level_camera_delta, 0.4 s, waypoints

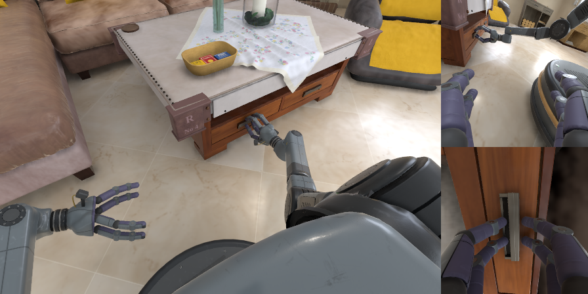R 162 769 797, -55 8 83, -5 -100 7, 28, tips 22 -23 176, 22 23 176, -22 23 176, -22 -23 176. L -267 630 256, 89 34 31, 41 -29 -86, 151, tips 22 88 176, 22 -88 176, -22 -88 176, -22 88 176. Camera 820, 0 78 63, 100 0 0

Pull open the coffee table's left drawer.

R499501502500500500492t500504500i500495500m500495500r500504500 L500500500
